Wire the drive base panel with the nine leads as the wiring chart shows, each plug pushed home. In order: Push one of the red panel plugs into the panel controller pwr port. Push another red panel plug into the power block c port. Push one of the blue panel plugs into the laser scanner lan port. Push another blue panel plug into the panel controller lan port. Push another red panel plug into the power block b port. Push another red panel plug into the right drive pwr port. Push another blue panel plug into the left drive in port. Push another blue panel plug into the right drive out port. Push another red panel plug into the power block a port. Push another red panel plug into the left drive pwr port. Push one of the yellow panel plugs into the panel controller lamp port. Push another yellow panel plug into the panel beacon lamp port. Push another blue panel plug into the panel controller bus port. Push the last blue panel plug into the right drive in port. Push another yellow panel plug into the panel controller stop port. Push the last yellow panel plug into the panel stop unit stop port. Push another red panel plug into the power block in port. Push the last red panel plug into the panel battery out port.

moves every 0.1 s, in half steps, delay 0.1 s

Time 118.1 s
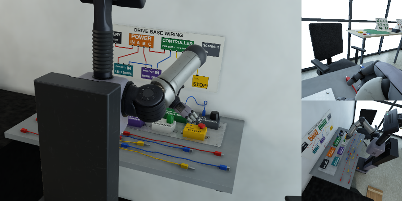C522 R562653572570569518531493405015t513519605i513559605m505536562r492534555e543573543

R629524392500556500500
R625528398500556500500
R617532405500554500500
R600536417499550498500
R584538432499546498500
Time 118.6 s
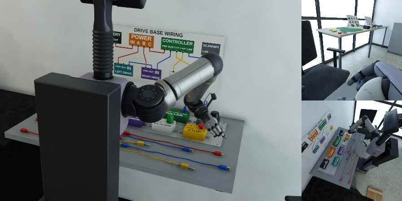C522 R587659551572569490493493400015t513519605i513559605m505536562r492534555e556577531

R563532450499538498500
R543524465499528498500
R522514479
hold
hold
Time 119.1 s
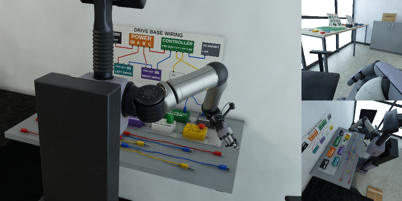C522 R598665542569568475472493404015t513519605i513559605m505536562r492534555e561585528

R499498498
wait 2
B500504500
B500516501
B501532501
B501545501
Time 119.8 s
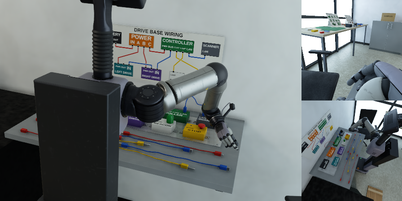C522 R596665543568568475472493404015t513519605i513559605m505536562r492534555e559585529

B501551502
B500550502
B500543501
B501530501
B501513501
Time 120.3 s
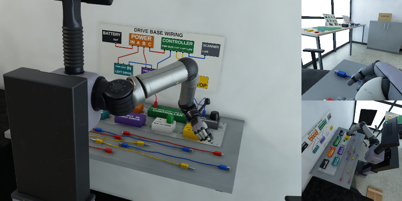C522 R569664553569568475472493404015t513519605i513559605m505536562r492534555e532585539

hold
hold
hold
hold
hold
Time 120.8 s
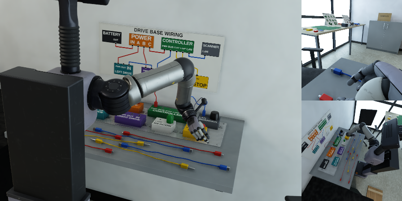C522 R569665554569568475472493404015t513519605i513559605m505536562r492534555e532585540

hold
hold
R503504497t500502500i500498500
R511512494502500499500t500506499i500495499m500500499
R522526490504500499500t500502500i500498500m500501500
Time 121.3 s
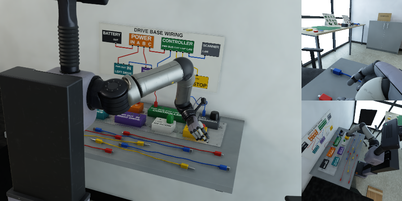C522 R568665554569568475472493404015t513520605i513559605m505536562r492534555e532585540

R533538486506500500500
R541546484m500500501
R543548483506500500500
R537546485
R530540487504500501500
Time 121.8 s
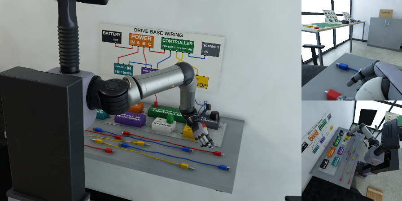C522 R575672552569569477472496404012t513522605i513557605m505537563r492534555e533590539

R518528491
R511518494502500499500
hold
hold
R500500500
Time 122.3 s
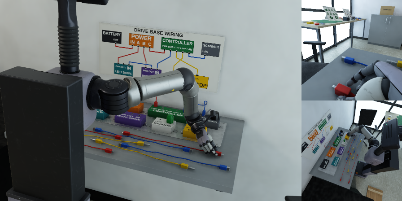C522 R579678550569569478472497404012t513522605i513557605m506536563r492534555e534595539

Rt500505500i500496500
Rt500506500i500495500
Rt500506500i500495500
Rt500505500i501495500
Rt500501500
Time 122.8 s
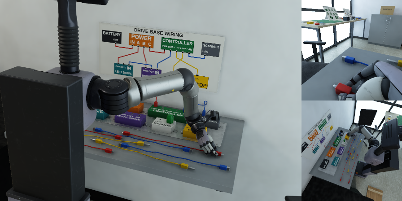C522 R579679550569569478472498404005t513527605i513553606m506536563r492534555e534595540

Rt500509497i501491497m500500499
Rt502519493i503482493m500500497r500500498
Rt503526488i504477488
Ri504477489m500500497r500500497
Rt503525489i503476489m500500497
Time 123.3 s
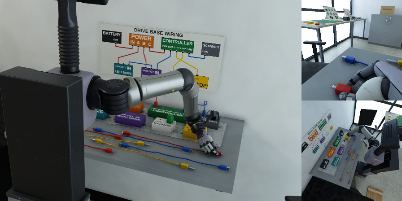C522 R579679550569569478472498404001t512529604i514551605m506536560r492534553e534595540

Rr500500498
Rm500500497r500500498
hold
Rt505524489i504476488m500500497r500500498
hold
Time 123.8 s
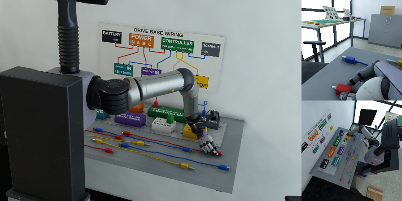C522 R579679550569569478472498404001t512529604i514551605m506537556r492534550e534595540

Rm500500498r500501498
R496492499
R494484502
R491474503501498502500m500501499r500501499
R484464508501494502500
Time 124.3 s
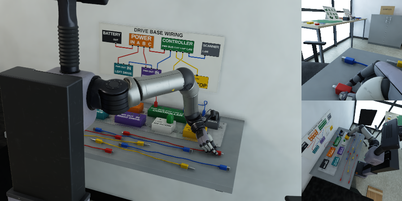C522 R579677550569569478472498404001t513529604i513550605m506537554r492535548e534595539

R473454514502484506500
R462446520501476510500
R449442529503464514500
R438440535502454518500
R429442540502444523500
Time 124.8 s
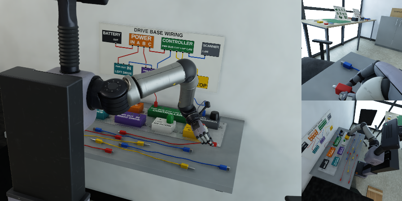C522 R573668554567574489487498401002t513529604i513550605m506538553r492536548e534585536

R424444544500438525500
R423446546497436527500
R422450549494434525500
R421454551492434524500
R419460552492434524500
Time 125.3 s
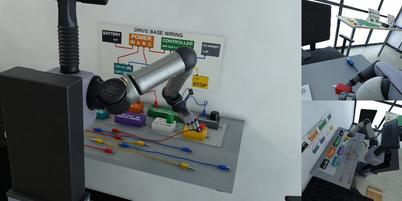C522 R556657565550585516534498406002t513529604i513550605m506538553r492536548e532570529

R417466554489434523500
R417474555486434522500
R416482557484434521500
R414488558482434521500
R412490558479434520500
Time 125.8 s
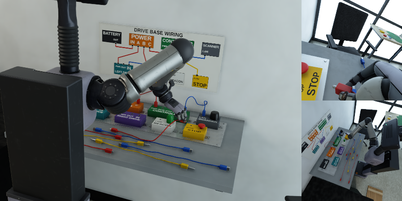C522 R541653575529592525569498427002t513529604i513550605m506538553r492536548e529565529

R411492561479432518500
R411492561477432514500
R409492562477434512500
R409492562475434509500
R410492563475434509500
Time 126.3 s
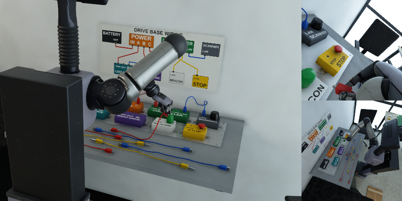C522 R523652587508598518594498466002t513529604i513550605m506538553r492536548e523562535

R409494562474434505500
R409494562473434503500
R407494562475434500500
R406494563474432499500
R406494563475432496500
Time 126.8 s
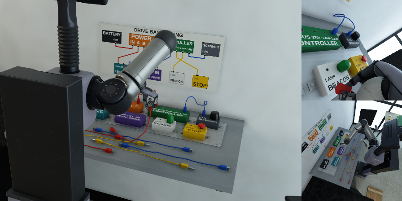C522 R505651599501600502599499511002t513529604i513550605m506538553r492536548e515562545

R406494563475434494500
R406494563476434492500
R405494561477434489500
R405494561478434486500
R402494560479434484500
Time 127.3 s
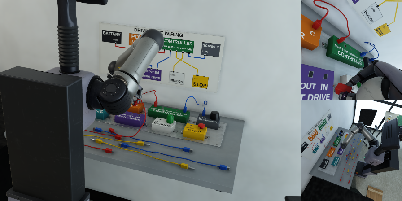C522 R487650611510599486584499554002t513529604i513550605m506538553r492536548e504563555

R402494560481434481500
R404494559483432481500
R408496558484432478500
R415496560486432477500
R432498560489434476500
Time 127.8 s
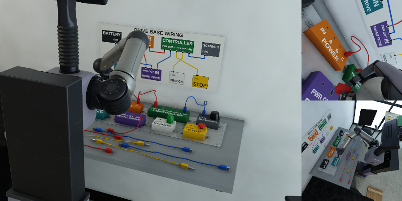C522 R469649623530594482551500586002t513529604i513550605m506538553r492536548e490567563

R452500563491434475500
R481504566493434475500
R507506569495434474500
R533510571500434475500
R551512573501434474500
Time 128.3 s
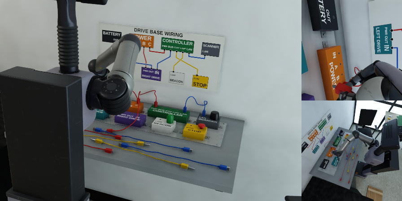C522 R464649637551586495508501600002t514529604i513550605m506538553r492536548e482571566

R561518572504436475500
R563522571505440477500
R561530565505448479500
R555538559505456483500
R544540548504468488500t502524489m500500499r500501499
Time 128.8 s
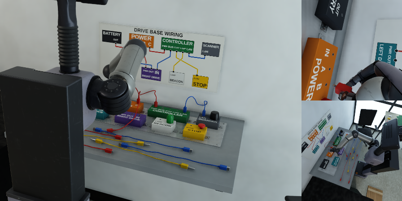C522 R477654653561576523465501594002t514529604i513550605m506538553r492536548e489578568

R534540537504480492500
R521532524
R512524515
R506512506502498499500
hold
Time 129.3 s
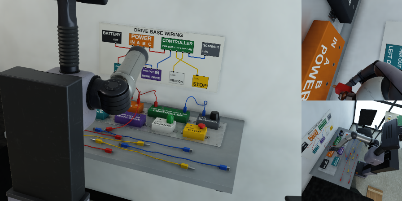C522 R481661659561573529457501590002t514529604i513550605m506538552r492536547e490583570

hold
hold
hold
R496504499499500496500
R496510501498500494500
R496514501
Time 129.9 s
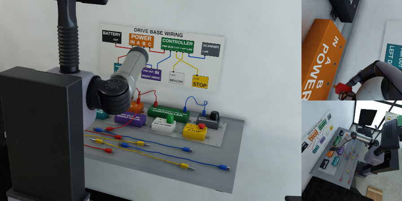C522 R482661659562573529457501590002t514529604i513550605m506538552r492536547e489585570

R498516501
R498514501
R497514499
hold
hold
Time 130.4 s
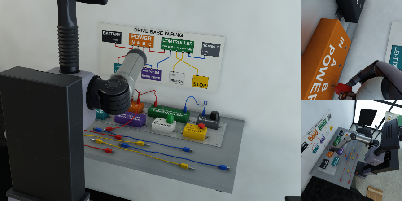C522 R482664660563572529457502590002t513529604i513550605m506538552r492536547e488587571

R499504498
hold
hold
hold
R499508498t503526488i505473486
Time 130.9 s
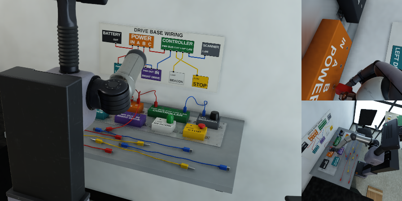C522 R481665660563572529457502590002t513529604i513550605m506538552r492536547e488587571

R501514496t504528487i506472485
R501518496t504528486i506471484
R502522495
R504524494
R504528494
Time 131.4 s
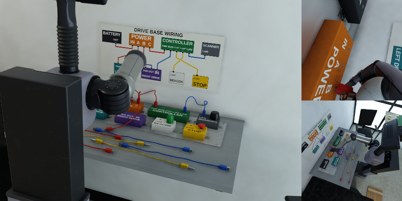C522 R481666659563572530456501590002t511530604i513551605m506538552r492536547e488588571

R506530494
R506534494
R506528494
hold
R503518497
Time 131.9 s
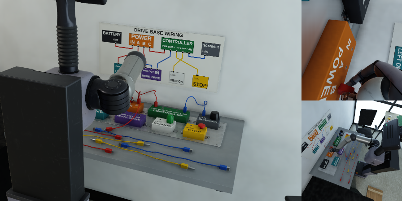C522 R482667659563571530456500590001t509531603i513552605m506538552r492536547e488590571

R502510499
hold
R502510499
Rt506528487i506471485
hold
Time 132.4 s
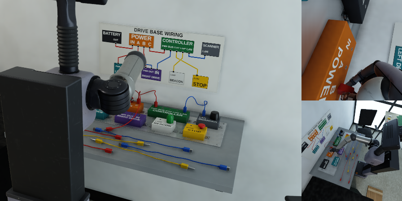C522 R482667659563572530457501590001t510531604i513552605m506538552r492536547e488589571

hold
R500500500e504500499
R499490503t504522491i504477490e506496498
R499488503t501508498i501492498
Rt499500500i500501500
Rt499499499i499503500
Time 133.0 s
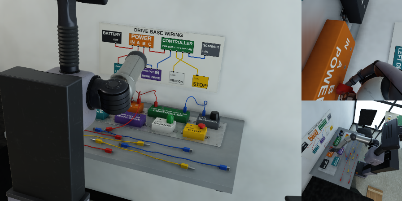C522 R481667659563572529456502590003t511529604i514552606m506538552r492536547e489589571

Rt499498499i499504500
Rt499497499i499504500
Rt501495500m500499504r500499504
R499498498i500501500m500499505r500497505
Rt502497501m500500505r500498506
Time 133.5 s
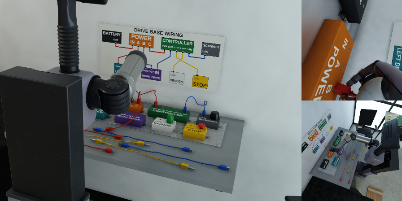C522 R481666660563572529457502590011t511523604i512557606m506537555r492535550e489588571

Rm500500504r500499504
R499496498r500500504
Rt501500500
R497496497m499500502
R489500493
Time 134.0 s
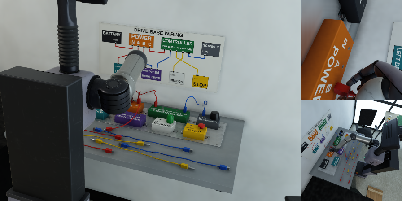C522 R482666660563572529457502590012t512522605i513557606m506537559r492534555e489588571

R478502486502500499500m500500502
R460492478501502502500m500500502
R446478468498504507500t500498500i500502500
R435462455493512517500
R429454444489518529500t500498500
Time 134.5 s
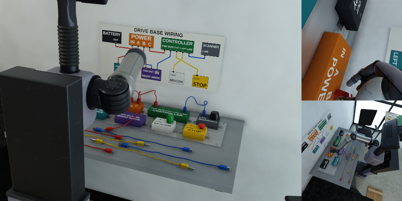C522 R476664656562573528458501591013t512521605i513558606m505536562r492534555e488586571

R429446436487526541500
R431444429484530550500
R438448420483532555500
R448454412486534558500
R466466404489534559500e572466458
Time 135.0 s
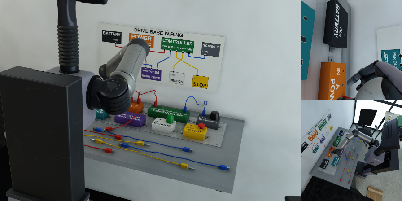C522 R462655642541591511475500597015t512520605i513559606m505536562r492534555e490575567

R482478394492534560500
R496488385494526561500
R503496382495518563500
R511510388495504565500
R521526397495492565500
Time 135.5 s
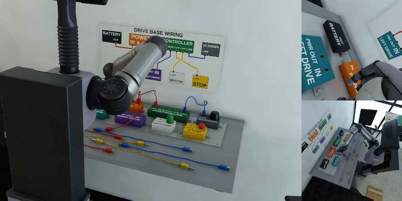C522 R458652621502600502493498600015t512520605i513559606m505536562r492534555e507570557

R533550412495482565500
R540566427493476566500
R546576437491474565500
R549574447491474565500
R550562455490476563500
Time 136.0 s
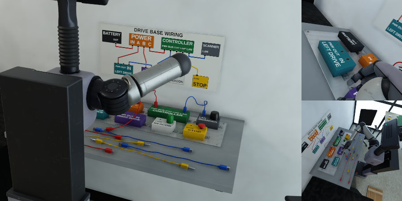C522 R464663605458591494481498598015t512520605i513559606m505536562r492534555e529581542

R548548462491478558500
R540534469491482548500
R529524475491484535500
R517514481493490522500
hold
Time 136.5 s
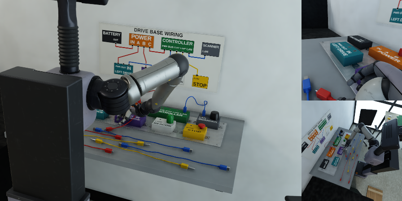C522 R472671598431570481469495595015t512520605i513559606m505536562r492534555e528583545

hold
hold
hold
hold
R489502498t500502500i500498500
R479506495501500497500
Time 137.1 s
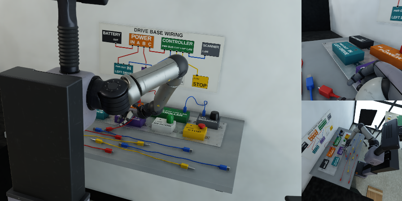C522 R472672597430568480468496595015t512520605i513558606m505536562r492534555e528584545

R463514490502502495500e501514504
R450522486504502492500e505524502
R450526486e510532499
R457526486502502495500e510540499
R469522492e509532497
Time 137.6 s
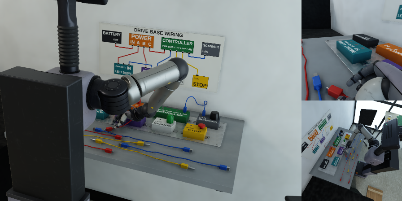C522 R464676595432571482469495595012t512522605i513557606m505536562r492534555e529589546

R481516494501500497500e506524498
R489510498
hold
hold
Rt500504500i500494500
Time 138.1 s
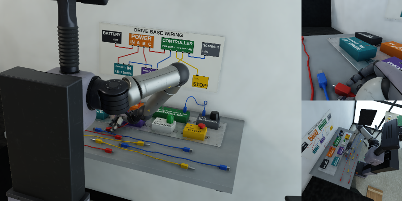C522 R462678594433572482469495595012t512522605i513557606m505536562r492534555e529592545

Rt500505500
Rt500505500i500493500
Rt500505500i501493500
Rt500501500i500495500
Rt501510497i502489496m500500499r500500499
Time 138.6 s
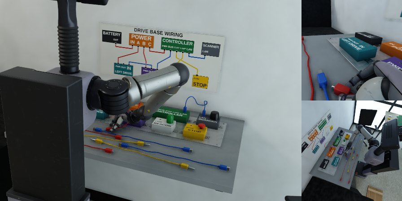C522 R462678594433572482469495595005t512526605i513551607m505536562r492534555e529592545

Rt502519493i504480491m500500497r500500497
Rt503526489i505475487
Rm500500497
Rt503526489i505475487m500500497r500500498
Rr500500498
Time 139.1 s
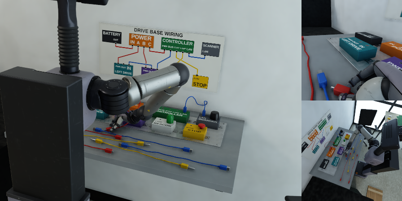C522 R462678594433572482469495595003t512527604i513548606m505537559r492534553e529592545

Rm500500497r500500498
hold
Rm500500498r500500498
Rm500500498
R498498501
R498492501m500501498r500501498
R499486503
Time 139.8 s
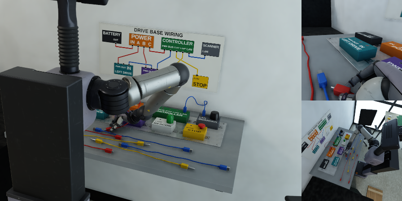C522 R462678594433572482469495595003t512527604i514548606m505537554r492534549e529592545

R500474506501502497500
R501464510502504493500
R502456516503508484500r500501499
R499452522506512475500
R497454527508516463500
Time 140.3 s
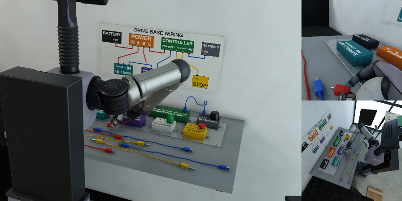C522 R463673596436575485472495596003t512527604i514548606m505538553r492536547e530588544

R499458528509518452500
R504460530508522444500
R508462535508526438500
R508462540509530435500
R505464543507530434500
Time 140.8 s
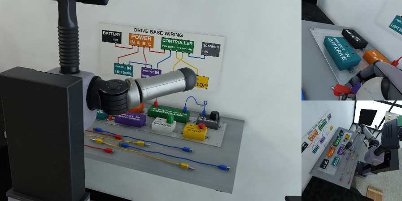C522 R464666602464593496483498599003t512527604i514548606m505538553r492536547e535594537

R502466542505530435500e440464576
R500468542503530435500t505526489
R501472540500530434500
R504474541498530433500
R506478540494530434500
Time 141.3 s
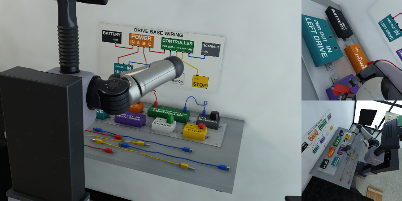C522 R466659612512599500505499600003t512527604i514548606m505538553r492536547e520585554

R510484541492530435500
R515490542488530436500
R517496543486528437500e391504557
R518502540486524443500e401520550
R520508538487522452500
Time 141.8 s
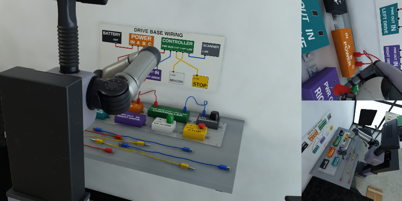C522 R470657619548587489523500597003t512527604i514548606m505538553r492536547e502582565

R518512534489516463500
R518514528493512473500
R514514521
R509510514
R505506507
